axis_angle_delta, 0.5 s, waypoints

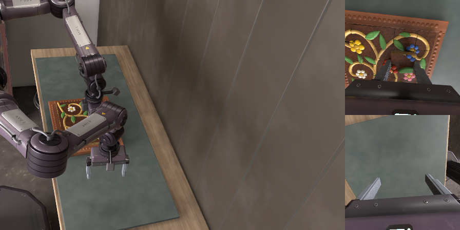R 412 -331 116, 0 0 -100, -99 16 0, 110. L 438 -43 86, 0 0 -100, -5 -100 0, 55. Base. Camera 96 -1156 1245, 40 63 -67, 91 -38 18

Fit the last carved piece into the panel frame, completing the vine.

right position: 0.0 0.1 0.0
left position: 0.0 0.1 -0.3; rotation: -0.52 0.60 0.61 0.2; gripper: 4.6
base: 0.0 0.0 0.0
